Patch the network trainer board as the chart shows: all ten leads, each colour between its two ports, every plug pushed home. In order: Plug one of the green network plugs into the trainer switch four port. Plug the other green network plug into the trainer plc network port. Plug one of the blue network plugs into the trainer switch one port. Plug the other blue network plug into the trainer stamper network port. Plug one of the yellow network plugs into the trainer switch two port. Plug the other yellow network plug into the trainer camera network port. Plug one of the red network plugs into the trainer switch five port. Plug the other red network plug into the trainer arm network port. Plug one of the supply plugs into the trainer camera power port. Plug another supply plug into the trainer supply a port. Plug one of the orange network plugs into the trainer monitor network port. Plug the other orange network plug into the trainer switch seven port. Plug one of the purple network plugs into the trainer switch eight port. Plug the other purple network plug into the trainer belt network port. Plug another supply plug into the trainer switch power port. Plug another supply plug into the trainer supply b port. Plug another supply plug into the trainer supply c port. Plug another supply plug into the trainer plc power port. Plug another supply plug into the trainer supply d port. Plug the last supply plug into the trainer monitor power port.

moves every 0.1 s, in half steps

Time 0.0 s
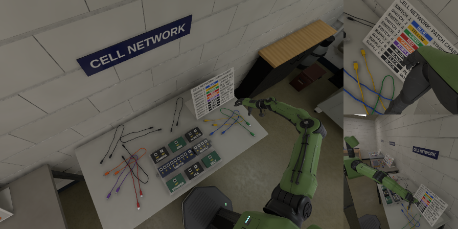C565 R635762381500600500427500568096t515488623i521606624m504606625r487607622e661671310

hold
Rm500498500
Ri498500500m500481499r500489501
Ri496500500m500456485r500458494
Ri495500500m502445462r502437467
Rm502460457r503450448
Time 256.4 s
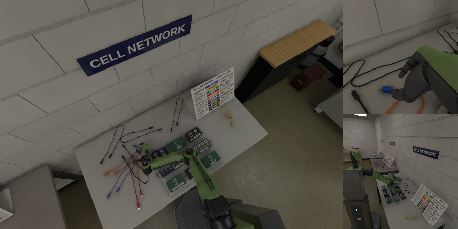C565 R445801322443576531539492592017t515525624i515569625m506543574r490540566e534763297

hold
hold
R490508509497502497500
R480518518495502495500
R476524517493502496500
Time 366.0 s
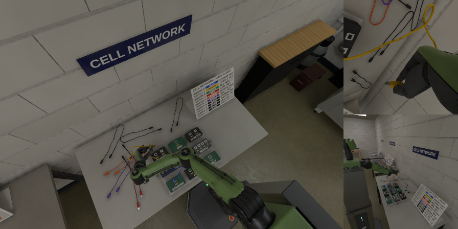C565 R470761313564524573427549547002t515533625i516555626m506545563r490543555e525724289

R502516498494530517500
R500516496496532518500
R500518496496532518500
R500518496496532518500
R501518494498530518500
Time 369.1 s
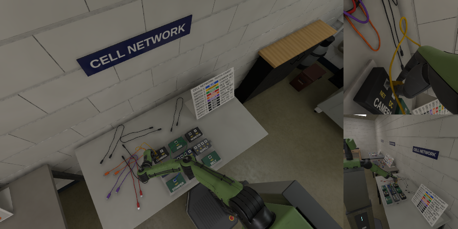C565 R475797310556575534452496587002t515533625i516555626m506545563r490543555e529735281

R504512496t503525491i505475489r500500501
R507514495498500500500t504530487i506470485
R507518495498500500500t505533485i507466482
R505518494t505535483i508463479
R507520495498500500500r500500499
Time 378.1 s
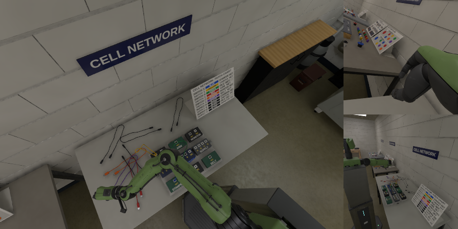C565 R403759242455589492411456508017t515525625i515569625m506544574r490541566e501694283

R500538500e500538500
R500548500e506560502
R500552500e510572501
R501546498e506560500
R501538498e500538500
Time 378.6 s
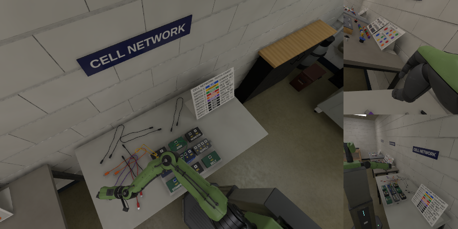C565 R403772243455589492411456508017t515525625i515569625m506544574r490541566e502709283

R501538498e500538500
R501538498e500542500
R500538500e500540500
R500536500e498532499
R501538498e498538499
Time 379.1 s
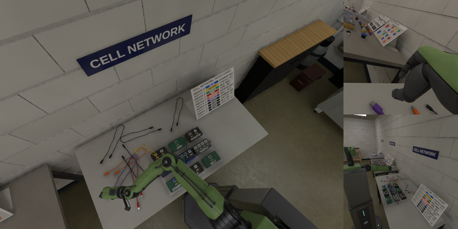C565 R403782243455589492411456508017t515525625i515569625m506544574r490541566e502719283

R501538498e498538499
R500532500e494524498
R500520500e488502499
Re492494498
hold
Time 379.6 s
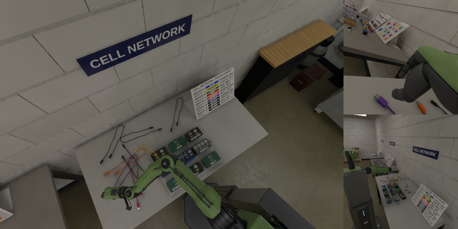C565 R403789242455589492411456508017t515525625i515569625m506544574r490541566e501724283

hold
hold
hold
R492496492491490496500
R488492484479480492500
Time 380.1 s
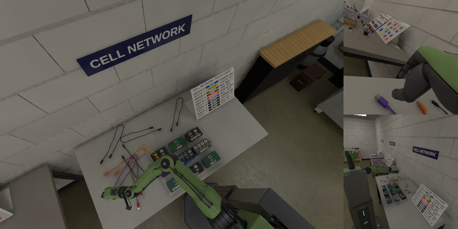C565 R403789242457589488410457507017t515525625i515569625m506544574r490541566e500722282

R492492483476476488500
R497494487479476486500
R505498489479476484500
R511498490477478484500
R518498494478480482500
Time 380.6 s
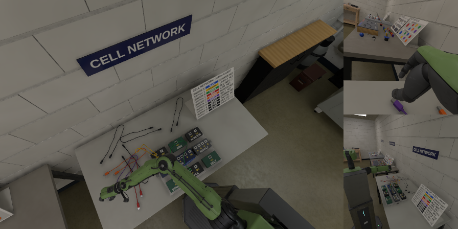C565 R403788237474589462405470494017t515525625i515569625m506544574r490541566e498717281

R524500496480480482500
R532500498480478482500
R539504502480480480500
R545506504481480478500
R553512504481480478500
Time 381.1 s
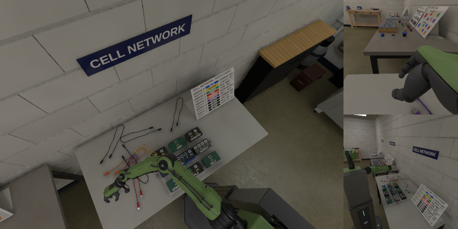C565 R413788236499582443403485480017t515525625i515569625m506544574r490541566e498717281

R560522508479480478500
R570530510479482478500
R577538512481484478500
R581542513484486481500
R574542511486490484500
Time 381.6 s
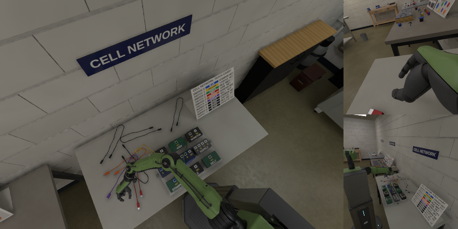C565 R433797239524568431406499466017t515525625i515569625m506544574r490541566e503725285

R563538511489494489500
R551530509492494492500
R538520506494496492500
R520510501
R508504500
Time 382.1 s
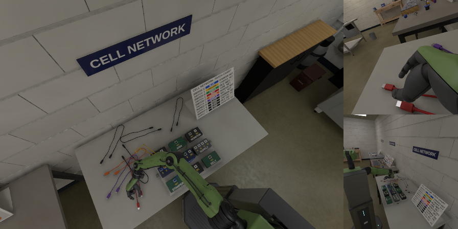C565 R446804240532560427407504462017t515525625i515569625m506544574r490541566e508731287

hold
hold
R502506486501502502500
R503516474501504504500
R505518466501506504500
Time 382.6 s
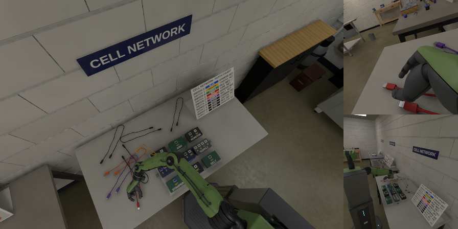C565 R446806237530561427407502464017t515525625i515569625m506544574r490541566e509732287

R504518468503506503500
R503518472503506503500
R504518476503508503500
R503518482503508503500
R504516486503506503500
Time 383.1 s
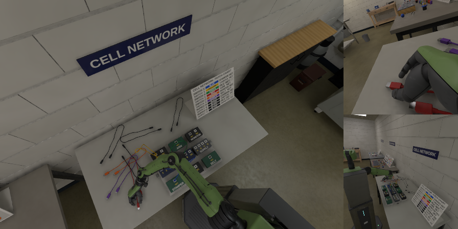C565 R447811230523564427405501470017t515525625i515569625m506544574r490541566e511734288

R504514491503506503500
R501512496503504503500
R501506498
hold
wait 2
Rt499506500i500496500
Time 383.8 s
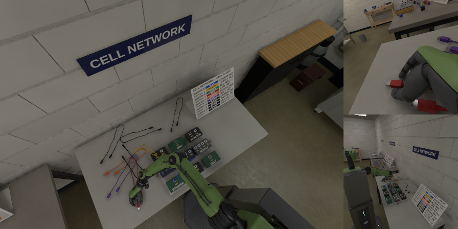C565 R447813229521566428404500472016t516525625i515569625m506544574r490541566e512736288

hold
Rt499506500
Rt499505500i500496500
Rt499505499i500496500
Rt498505499i500496500
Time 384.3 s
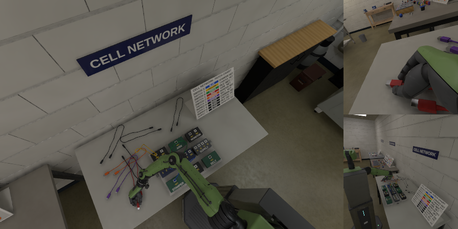C565 R447813229521566428404500472006t517532625i516564625m506544574r490541566e512736288

Rt498505500i500496500
Ri500495500
Rt499502499i500496499
Rt500508496i502490496m500500498r500500498
Rt500515494i502485494m500500497r500500497
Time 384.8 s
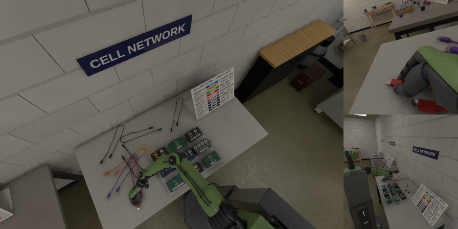C565 R447813229521566428404500472003t516534624i516561625m506544573r490541566e512736288

Rt500514495i502488496m500500497r500500497
Rt500508497i501494498m500500497r500500497
Rt499506498i501496499m500500497r500500497
Rm500500497r500500497
Ri500494498m500500497r500500497
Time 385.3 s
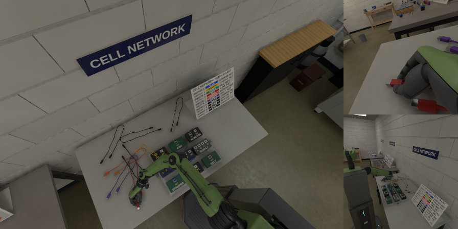C565 R447813229521566428404500472002t516535624i516561625m507544568r490541560e512736288

Rm500500497r500501497
R500494500499498498500t500510497i501490497m500500497
R498484499497494495500t500512496i502488496m500500497r500501498
R496470499495490495500t501512496r500501498
R496458499494486492500m500501498
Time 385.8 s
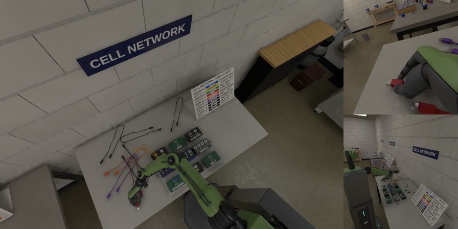C565 R447809229525564427405502468002t516535624i516560625m507544564r490542557e510733288

R490450506492486492500t501512496r500501499
R478446519489490493500
R467442531489496495500
R462436542486498496500t501514496i502487496
R462430550486500498500t502517494i503484494
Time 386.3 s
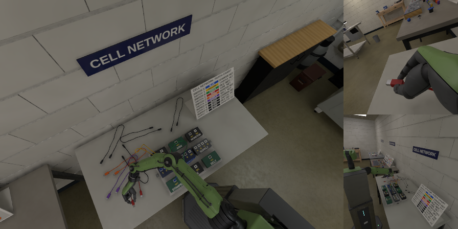C565 R440794236534555424408504461002t516536624i516561625m507545563r490543556e505728286

R463422554484502498500t502519492i503480492
R464416557484502498500t502522491i504477490
R469414556485502500500t503524490i505475489
R474412553485504500500t503527488i505472487
R478408552485504500500
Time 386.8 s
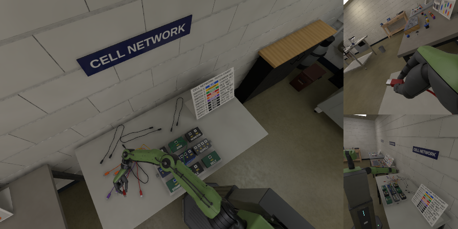C565 R431771251533544416407499463001t516536624i516560625m507545563r490543556e501725283

R481406549485506502500
R485404548483506502500
R489404543483506502500
R492402539484506504500
R493400535484506506500
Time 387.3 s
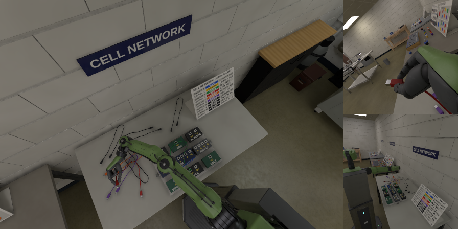C565 R427744263527532409405492469001t516536624i517560625m507545563r490543556e498721280

R494396530483506508500
R496396524485506510500t505527487
R497396520484506512500
R499394518484506512500
R501394519484506514500
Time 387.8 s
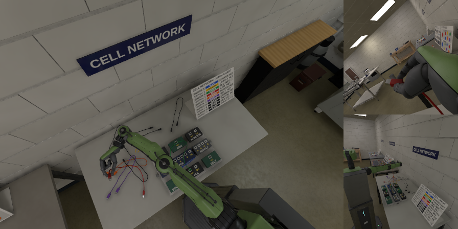C565 R425716270519521404405478476001t517537623i517560625m507545563r490543556e495712279

R504394518486506515500
R506394518486506515500
R506394518486508515500
R508394519488508515500
R512394518489508518500
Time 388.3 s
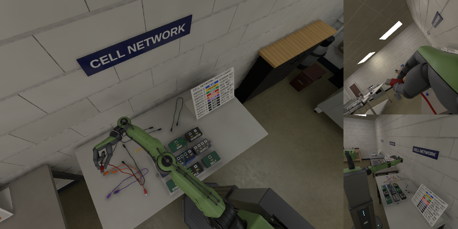C565 R426686275510511401408463486001t517537623i517560625m507545563r490543556e496701279

R516396519491508518500
R518396519492510516500
R522396520493510517500
R524402519494512515500
R525410517496510514500
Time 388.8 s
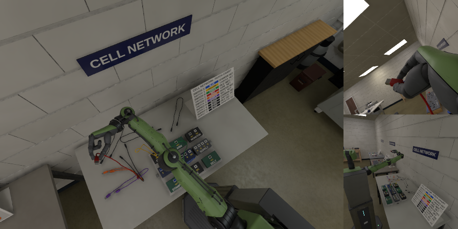C565 R431658281499506400415448498001t518537623i517560625m507545563r490543556e501689282

R522426512496508514500
R518442511497508512500t502524490i503475489
R512464509t501516494i501483493m500500499
R505484503t501510497i500488496
Rt501511496
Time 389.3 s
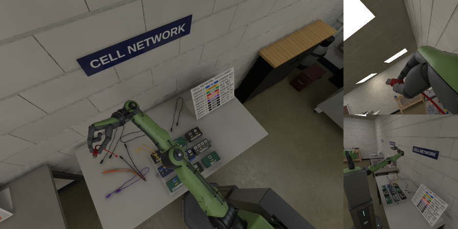C565 R435645283493504400419442503002t517536624i516560625m507545562r490543556e505684283

hold
Rm500500501
hold
hold
hold
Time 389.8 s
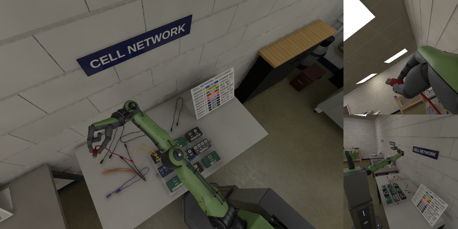C565 R435645283493503400419442503002t518536624i516560625m507545563r490543556e505684283

hold
hold
hold
hold
hold
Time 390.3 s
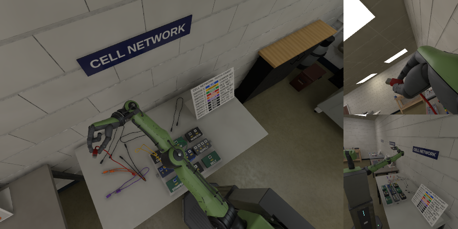C565 R435645283493503400419442503002t518536624i516560625m507545563r490543556e505684283

Rt499512496i502488496
hold
hold
hold
hold
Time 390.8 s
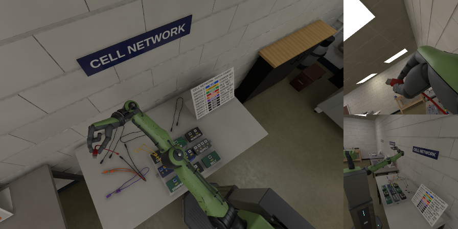C565 R435645283493503400419442503002t517536624i516560625m507545563r490543556e505684283

hold
hold
hold
hold
hold
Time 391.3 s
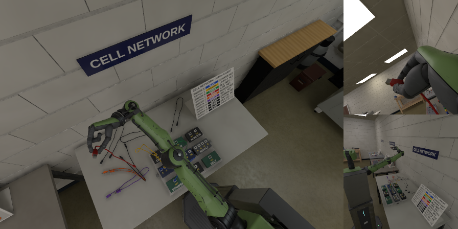C565 R435645283493503400419442503002t517536624i516560625m507545563r490543556e505684283

hold
hold
hold
hold
hold
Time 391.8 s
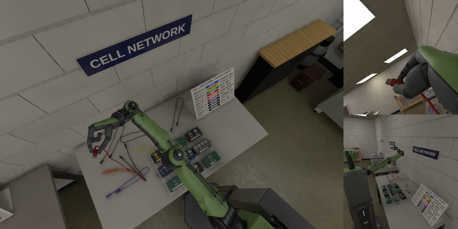C565 R435645283493503400419442503002t517536624i516560625m507545563r490543556e505684283

hold
hold
hold
hold
Rt499511496
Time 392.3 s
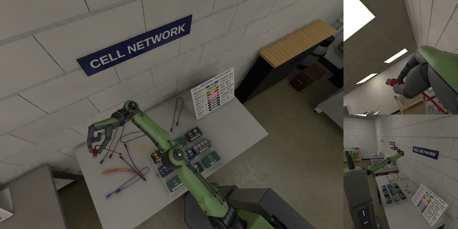C565 R435645283493503400419442503002t517536624i516560625m507545563r490543556e505684283

hold
hold
hold
hold
hold
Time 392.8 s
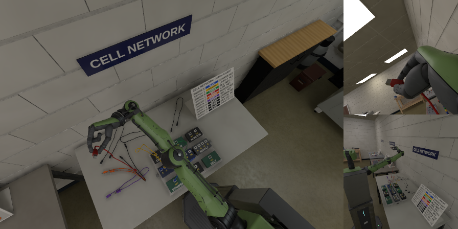C565 R435645283493503400419442503002t516535624i516560625m507545563r490543556e505684283

hold
hold
hold
hold
hold
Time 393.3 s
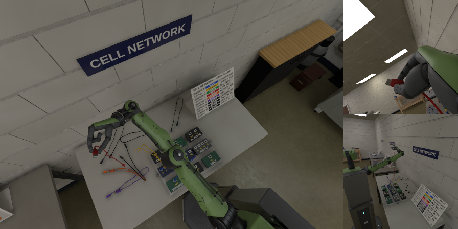C565 R435645283493503400419442503002t516535624i516560625m507545563r490543556e505684283

hold
hold
hold
hold
hold
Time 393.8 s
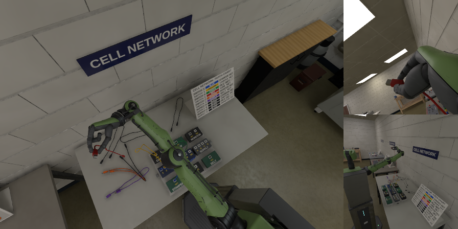C565 R435645283493503400419442503002t516535624i516560625m507545563r490543556e505684283

hold
hold
hold
hold
hold
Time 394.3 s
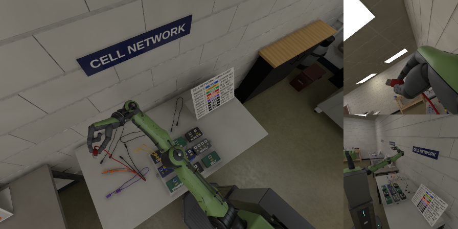C565 R435645283493503400419442503002t516535624i516560625m507545563r490543556e505684283

hold
hold
hold
Rt501512497i502487496
hold
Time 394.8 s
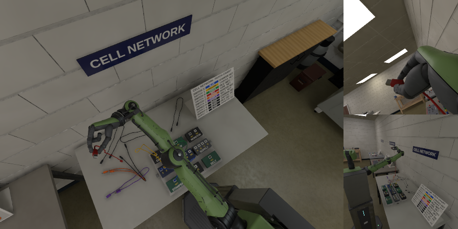C565 R435645283493503400419442503002t515535624i516560625m507545563r490543556e505684283

hold
hold
hold
hold
hold
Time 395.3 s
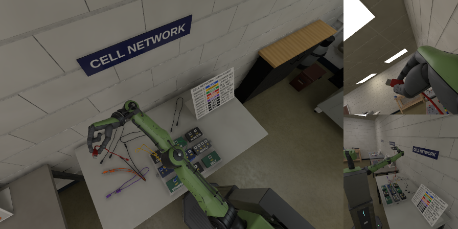C565 R435645283493503400419442503002t515535624i516560625m507545563r490543556e505684283

hold
hold
hold
Rt502512496i502488496
hold
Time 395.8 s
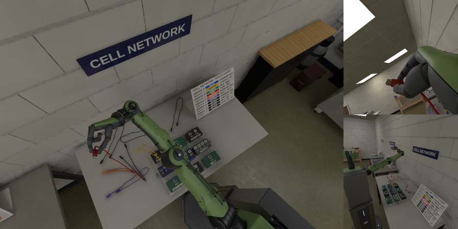C565 R435645283493503400419442503003t516535624i516560625m507545563r490543556e505684283

hold
hold
hold
hold
hold
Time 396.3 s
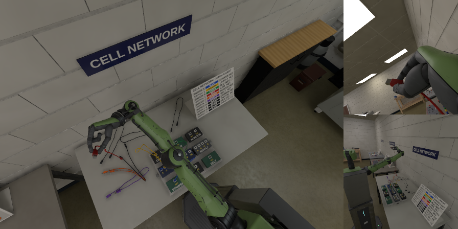C565 R435645283493503400419442503002t517535624i516560625m507545563r490543556e505684283

hold
R501492498e500494500
R501478498e500480500
R502462501e500466500
R502450501e502456501
